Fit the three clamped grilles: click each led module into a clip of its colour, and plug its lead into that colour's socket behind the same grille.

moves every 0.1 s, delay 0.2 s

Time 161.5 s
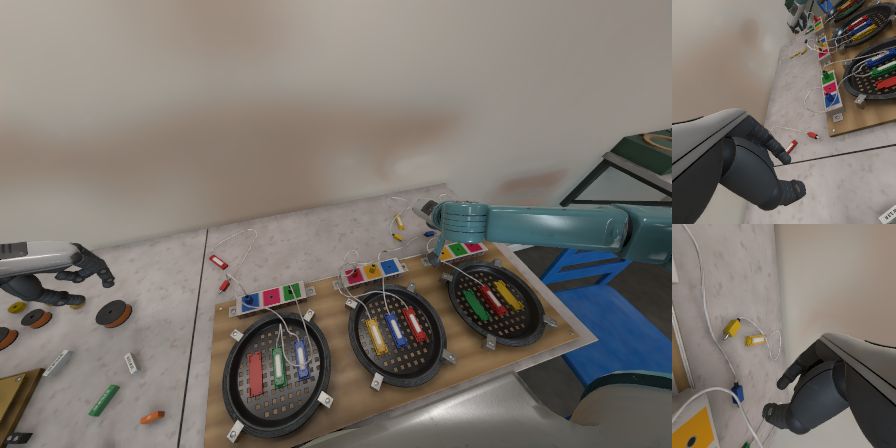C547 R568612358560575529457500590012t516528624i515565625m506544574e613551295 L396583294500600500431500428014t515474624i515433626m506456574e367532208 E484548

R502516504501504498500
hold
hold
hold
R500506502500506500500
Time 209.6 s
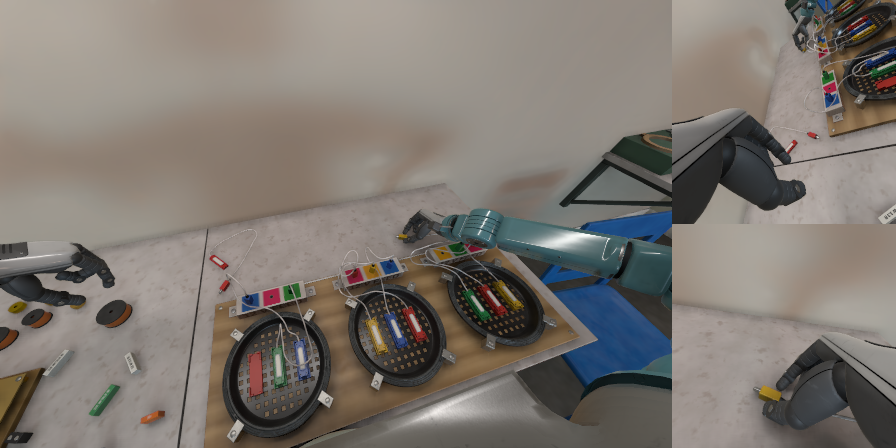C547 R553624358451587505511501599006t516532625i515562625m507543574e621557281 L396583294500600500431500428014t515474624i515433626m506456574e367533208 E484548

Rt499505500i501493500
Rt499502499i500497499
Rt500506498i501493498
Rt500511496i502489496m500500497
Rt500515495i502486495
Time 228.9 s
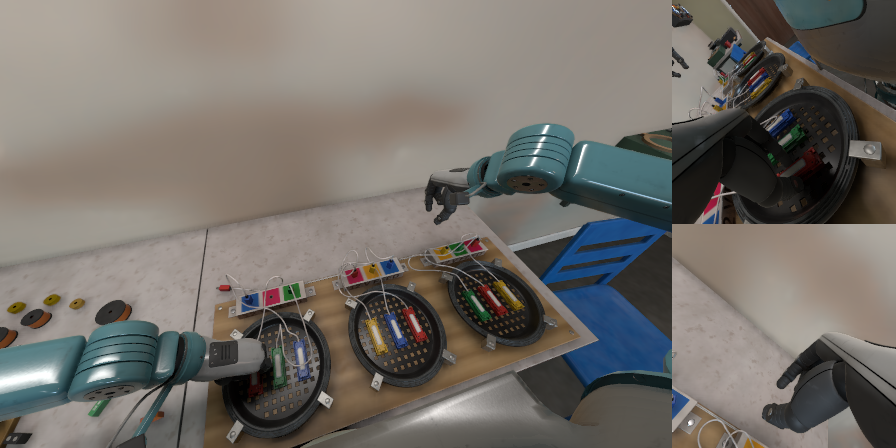C547 R555583340499600500480500598013t515527625i515566625m506543574e625540282 L461619271499600499405499468007t515469624i516438625m507455563e374550241 E484548

Li499494501
L499498500501500500500t500501501i499497501m500503505
L497489505501498500500m500501506
L495479513502495501500i500502500
L492473525505490502500m500499504
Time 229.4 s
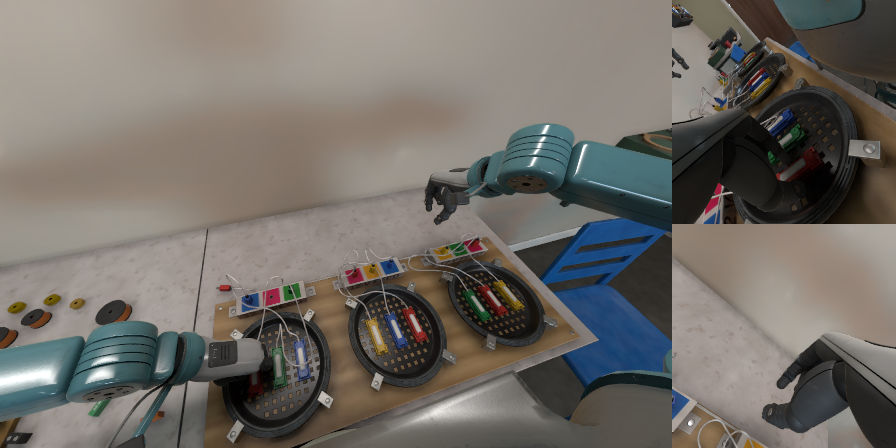C547 R555583340499600500480500598013t515527625i515566625m506543574e625540282 L460617272499600500406499467012t515473625i515433625m507458568e373549240 E484548

L490471536508486502500m499499503
L488472538508484503500
L488475535508484504500m500500502
L488479531508484505500
L487483527507483505500m500500501e503494509
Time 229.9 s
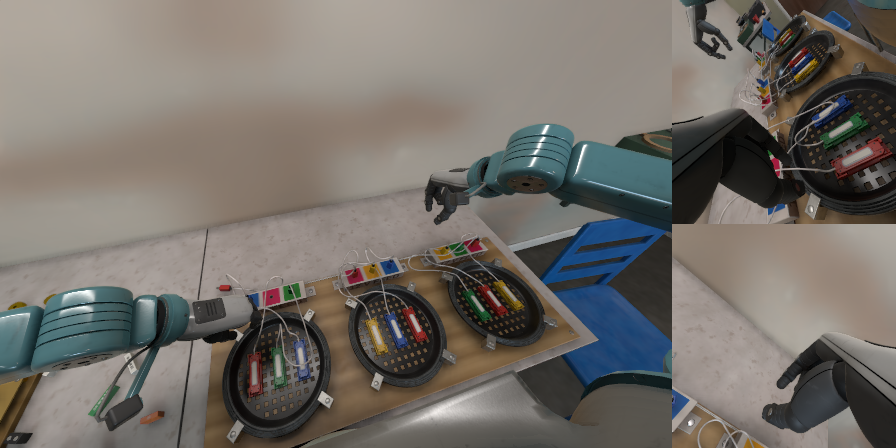C547 R555583340499600500480500598013t515527625i515566625m506543574e625540282 L454601291491599513418500442012t515472625i515435625m506457574e373543241 E484548

L486488523507483505500
L487493520506484506500
L486497516506484507500
L486500513506484507500
L486503509505483508500
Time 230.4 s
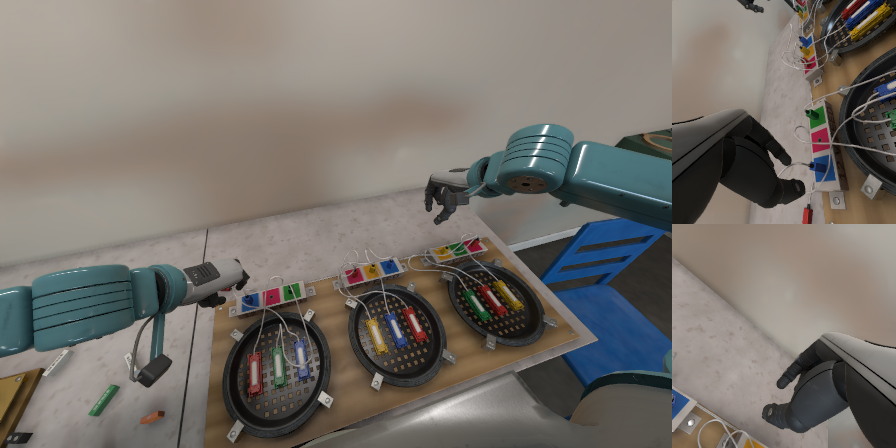C547 R555583340499600500480500598013t515527625i515566625m506543574e625540282 L447597301477596518438500422012t515472625i515435625m506457574e375543246 E484548

L486506507504483508500
L485510510504484508500
L485515515504484508500e514510518
L488520518503484508500
L490524520502484509500
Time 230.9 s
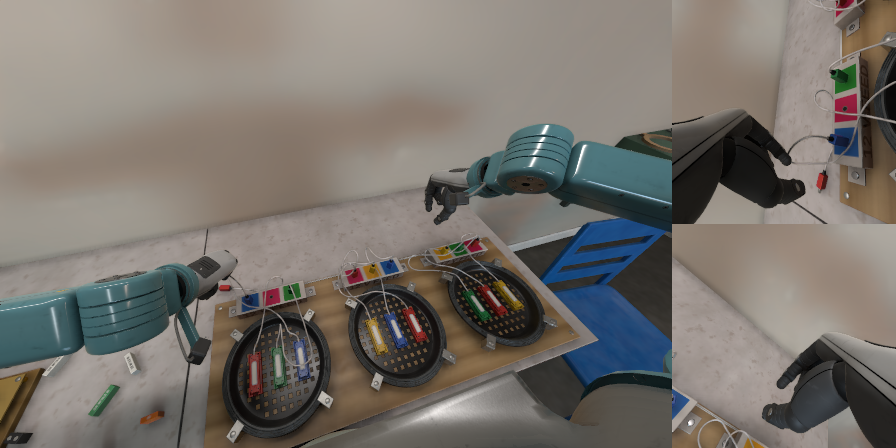C547 R555583340499600500480500598013t515527625i515566625m506543574e625540282 L437602308457589515468500405012t515472625i515435625m506457574e380547254 E484548

L492528518502484509500
L493530514502484509500
L494529511501487507500
L496525508501492504500e515513509
L498515504501496502500
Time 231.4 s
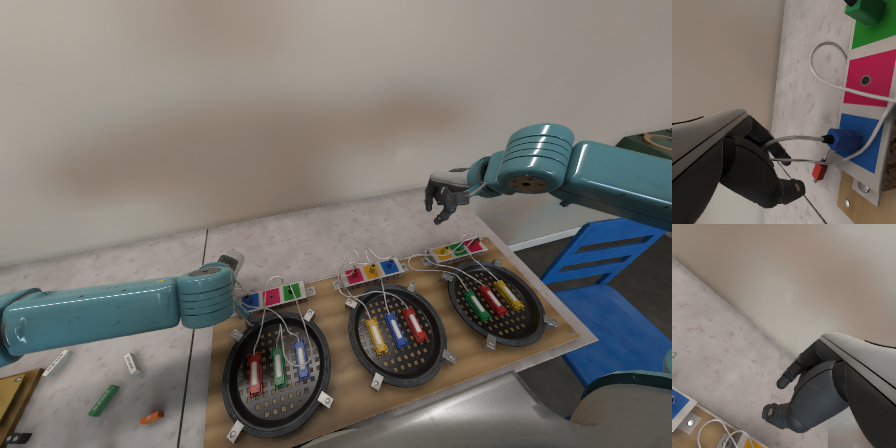C547 R555583340499600500480500598013t515527625i515566625m506543574e625540281 L432616316442581503495500400012t515472625i515435625m506457574e392558264 E484548

hold
L500500500
hold
L500501500
L501506500
L502511500499499500500
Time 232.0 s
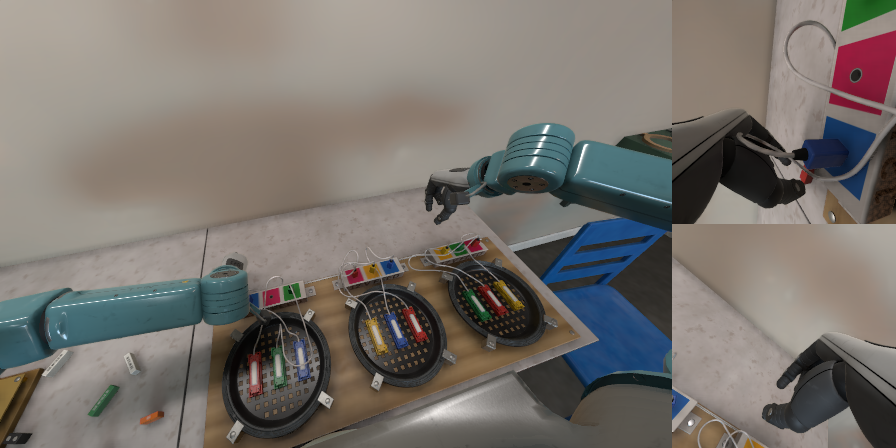C547 R555582340499600500480500598013t515527625i515566625m506543574e625540281 L432619316441581502497501400012t515472625i515435625m506457574e394559265 E484548

L502513500
L500512500
L500507500
L500503500t500496500i500503500
L500501500t501493499i501505500
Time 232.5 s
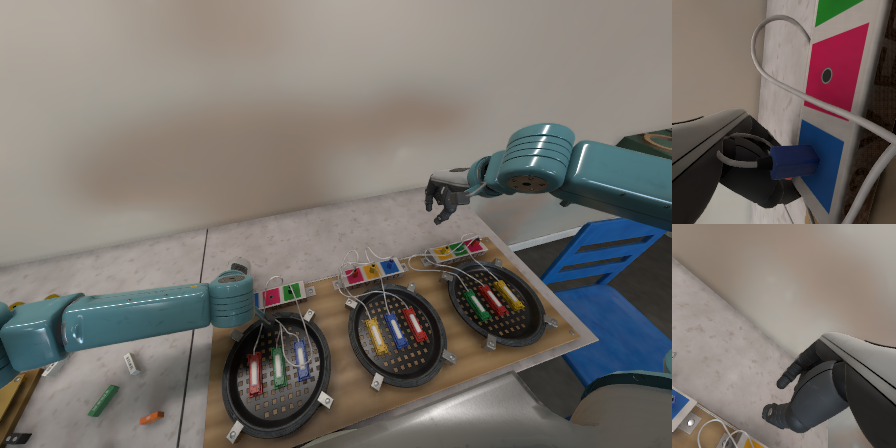C547 R555582340499600500480500598013t515527625i515566625m506543574e625540282 L433624316441581501498500400011t514472625i515435625m506457574e395562265 E484548

hold
Lt501494500i501506500
Li500506500
Lt500497500i501507499
Lt500497500i501504499
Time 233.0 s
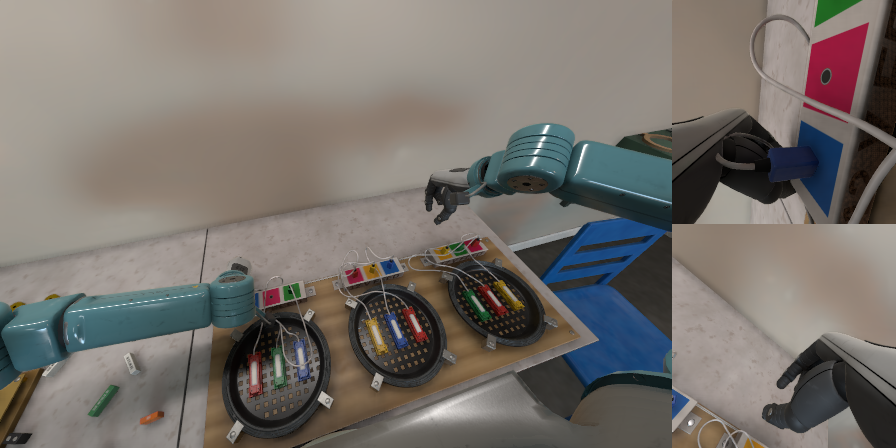C547 R555582340499600500480500598013t515527625i515566625m506543574e625540282 L433624317441581502497500400002t515465625i515439626m506457574e395562265 E484548

Lt500494498i501508497m500500499
Lt501489496i502513496m500500497
Lt502486495i503516495
Lm500500497
L500499499m500500497
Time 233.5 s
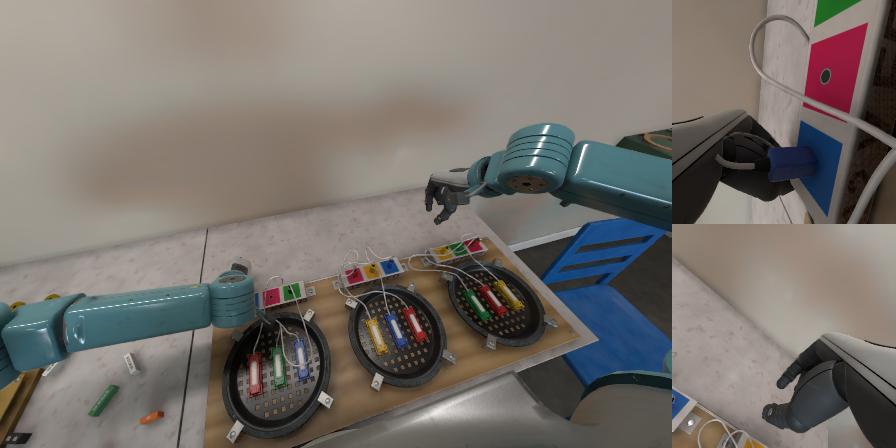C547 R555582340499600500480500598013t515527625i515566625m506543574e625540282 L433624317441581502497500400000t515463624i516441626m506457572e395562265 E484548

L502491499499501497500t501486495i502516494m500500497
L503482499499504494500m500500497
L503479499499507490500t501490497i502511496m500500497
L502481499499510487500t501494498i501508497m500500497e477481484
L501483500498511485500i501508498m500500497
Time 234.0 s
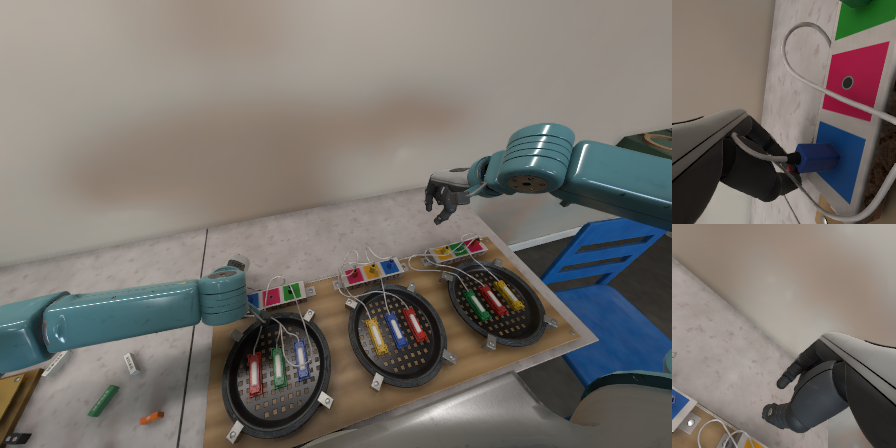C547 R555582340499600500480500598013t515527625i515566625m506543574e625540281 L434618316448585504492499400000t515464624i516442626m506456568e391559262 E484548

L502484500497512485500t501493498m500499498
L502484500496512485500
L503483500496512485500
L503484500495511485500t501492498
L504485501494511485500
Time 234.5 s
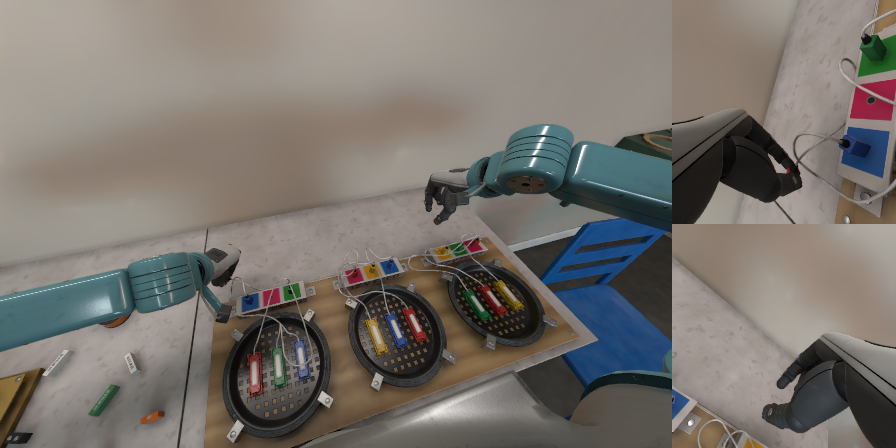C547 R555583340499600500480500598013t515527625i515566625m506543574e625540282 L436610316475597507470499405001t515465624i516442626m506455565e379550252 E484548

L505485501494511485500
L505486501494511486500
L507487501493511486500
L509488502492512486500
L510490502491512487500
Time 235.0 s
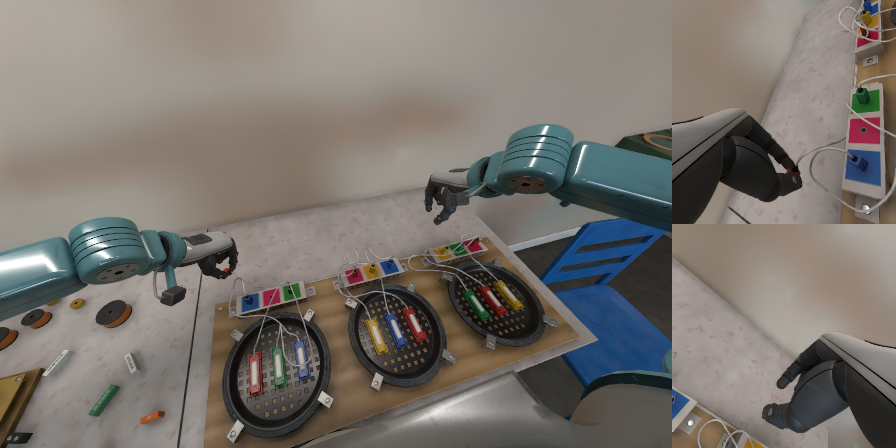C547 R555583340499600500480500598013t515527625i515566625m506543574e625540282 L440602316502600498450499413001t515465625i516442626m506455565e375544247 E484548

L512492502491511487500
L514496501490511487500
L515499501490512488500
L516501502490512489500
L516503502489512489500
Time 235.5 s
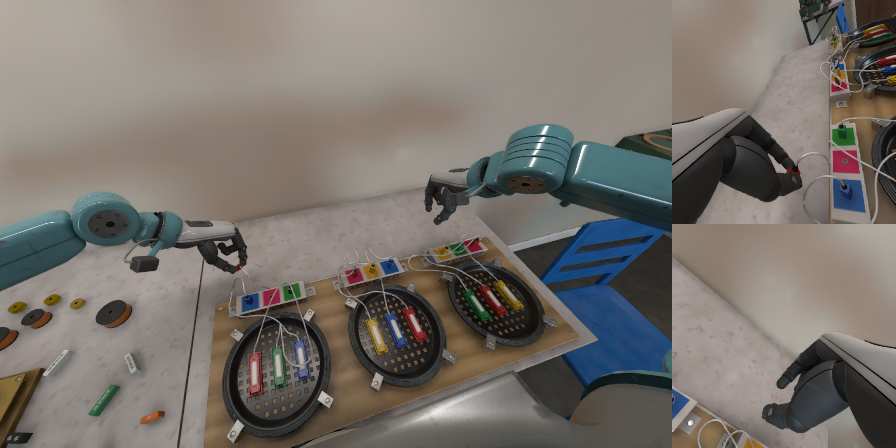C547 R555583340499600500480500598013t515527625i515566625m506543574e625540282 L448598317523595478433499426001t515465625i516442626m506455565e378545252 E484548

L515504502488512489500
L515506502488511490500
L514510502488511491500t501491498i502509497
L512513502487511491500t501490497i502511496m500500499
L509513499487511492500t501488497i502512496
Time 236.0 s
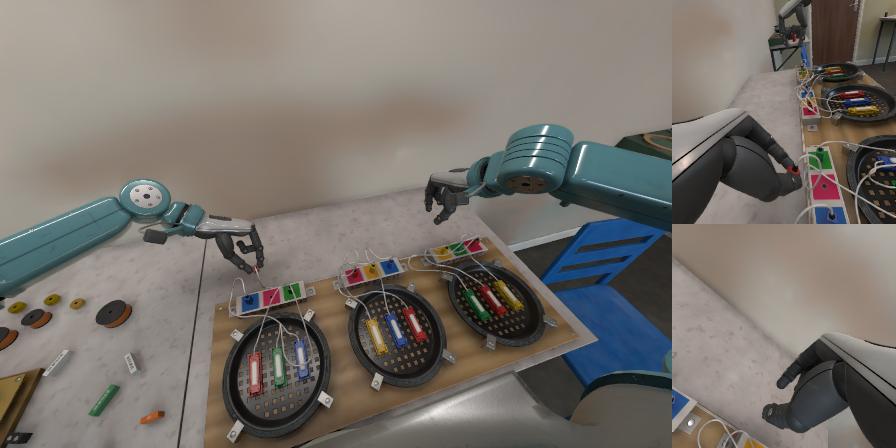C547 R555583340499600500480500598013t515527625i515566625m506543574e625540282 L456601317533582453418499443001t515465625i516442626m506455565e390554264 E484548

L507514496487512493500t502487495i502513495m500500498
L506512493487512493500t502485495i502514495
L506510489487511494500
L506507485490508496500
L506505483493505498500t502487496i502512495e503504500
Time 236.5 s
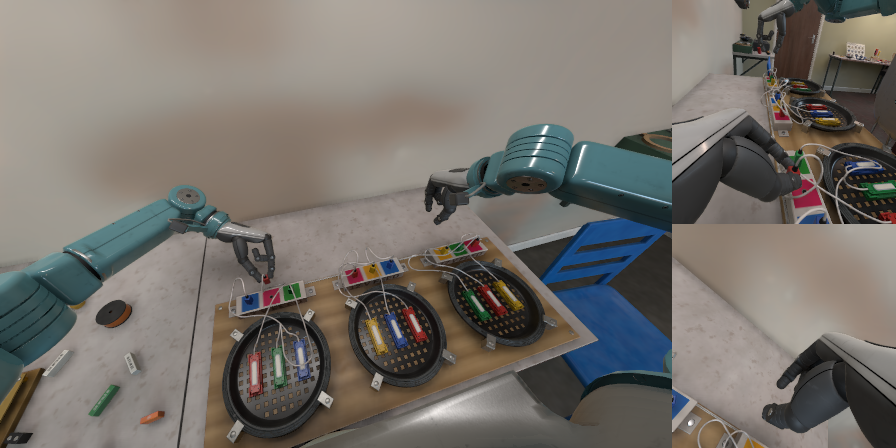C547 R555583340499600500480500598013t515527625i515566625m506543574e625540282 L461607312529561426407500463001t515464624i516442626m506455563e407561274 E484548

L504502488496503499500t501491497i501508497
Lt501493498i501507498
Lm500500501
hold
L499500501501500500500t501492498i501509497
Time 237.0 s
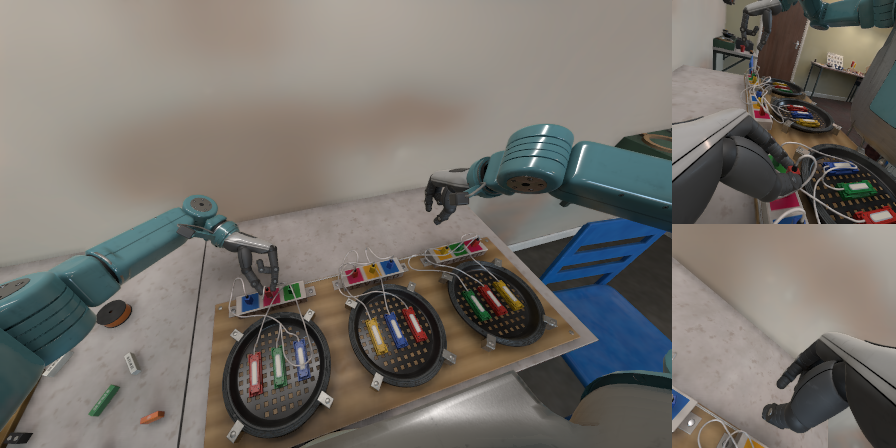C547 R555583340499600500480500598013t515527625i515566625m506543574e625540282 L462607308528556422406500467001t515465624i516441626m506455563e408562274 E484548

L499502502503500499500
L499503503504500497500
L500505502
L501506501501500499500
L500506500
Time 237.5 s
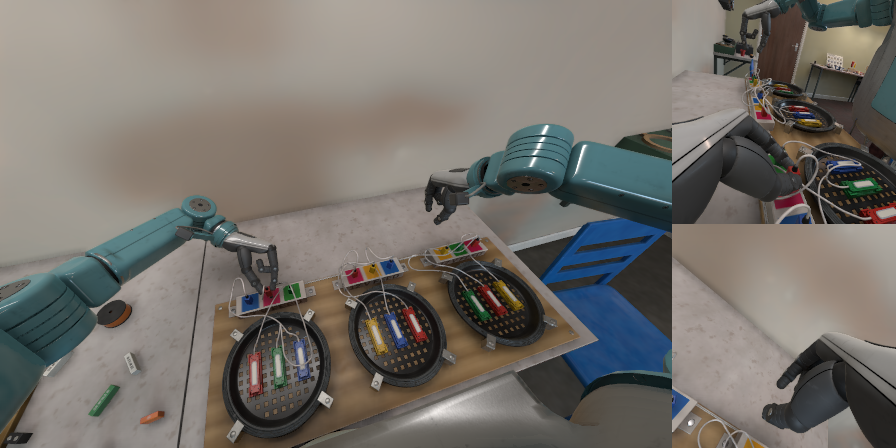C547 R555583340499600500480500598013t515527625i515566625m506543574e625540282 L462609309529559424406504467001t515465625i516442626m506455564e408563274 E484548

L500506500
L500506500
L500508499t501489497i502509497m500500499
L500507499t500487496i502511496
Lt499486495i502513495
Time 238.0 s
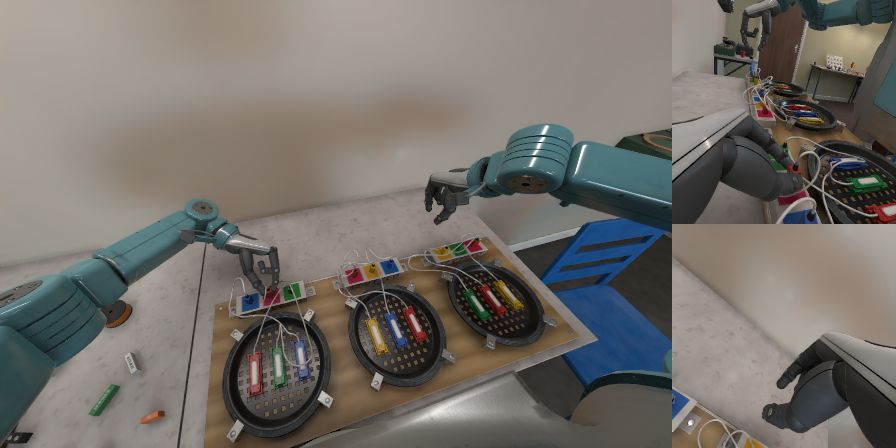C547 R555583340499600500480500598013t515527625i515566625m506543574e625540282 L462612309529559425406504467001t517465625i516442626m506455563e410564274 E484548

Lt498485495i502515495
Lt499483494i503516494
Lt499480492i504520492
L498504498501500498500t499476490i504524489
L498505497502500496500t499475489i502525488
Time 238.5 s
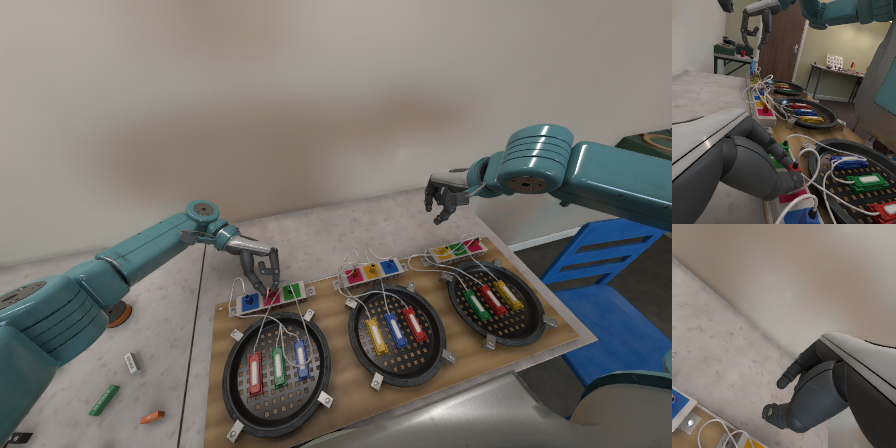C547 R555583340499600500480500598013t515527625i515566625m506543574e625540282 L462612309529559425406505467000t518464624i520442626m506455563e410565274 E484548

L499506497502500495500i501526488
L499508498502500495500t500476490
L499510499502500495500
L499510499501500496500
L499510499501500498500
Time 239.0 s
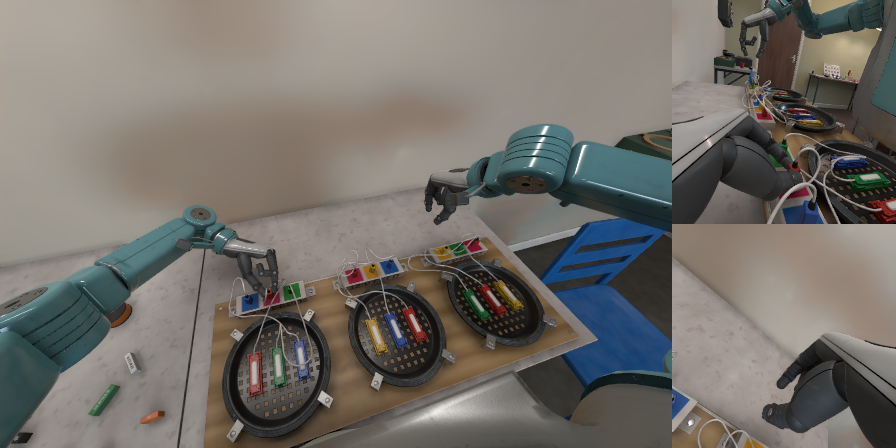C547 R555583340499600500480500598013t515527625i515566625m506543574e625540282 L461613309536558427407515467000t518463624i516442626m506455563e411567273 E484548

L499511499
L499511499
hold
hold
L500505498497499509500t499488496i502513495
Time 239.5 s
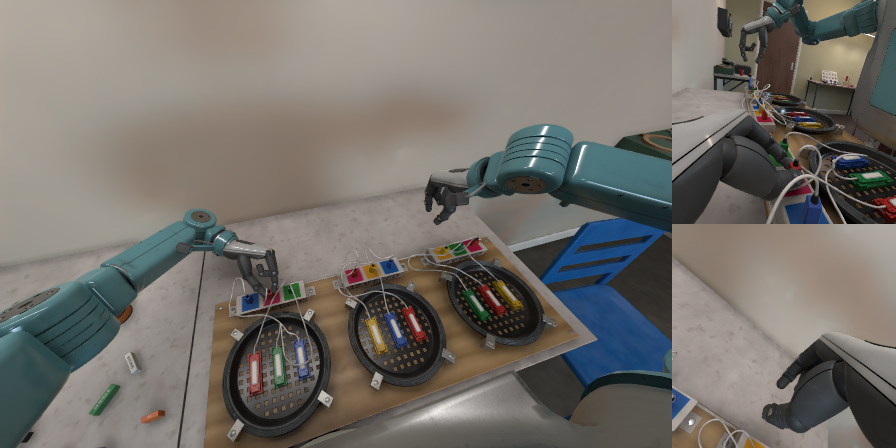C547 R555583340499600500480500598013t515527625i515566625m506543574e624540282 L461614309537558427407517467000t519462624i516442626m506455563e412568274 E484548

L501501499495499515500t499500500i500501500
L500500499496500511500t500501500i500499500
L500500499t501501500i500499500
Lt501502500i500499500
Lt501502500i500498500
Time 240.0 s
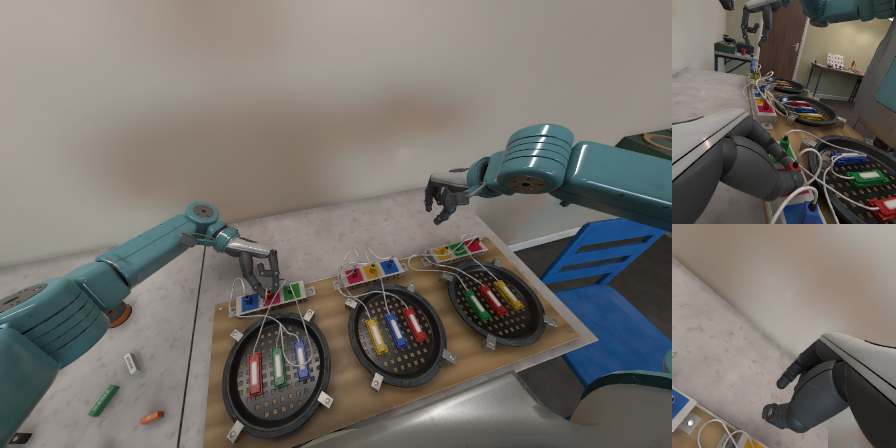C547 R555583340499600500480500598013t515527625i515566625m506543574e625540281 L461613309529559424406503466002t518465624i516439626m506455563e410565274 E484548

Lt499508500i499493499m500501504
Lt497507500i499492499
Lt497506500i499495499m500501508
Li500499500
hold
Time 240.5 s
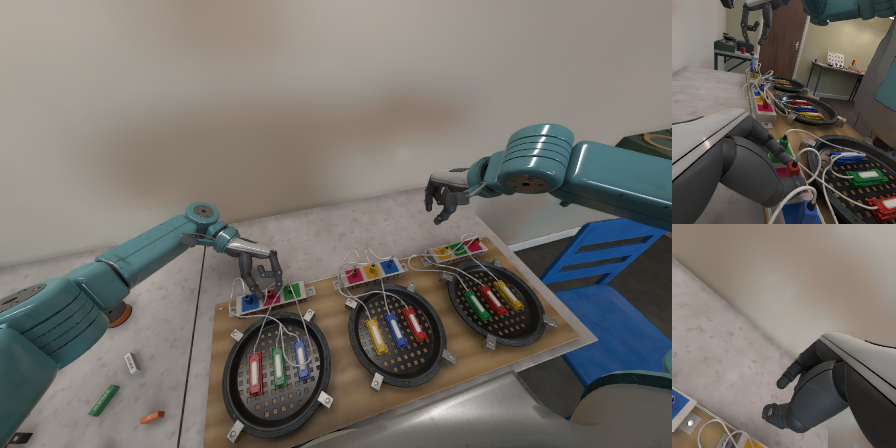C547 R555583340499600500480500598013t515527625i515566625m506543574e625540282 L461613309529559424406503466013t517472624i515432625m506457567e410565274 E484548

L498494505t499507500i500495500m500499503
L495486512501500501500t499510500i500491500m500500502
L492475516505497503500i500492500m500500502e489481504
L488465513510494506500m500500502
L477465503513492508500
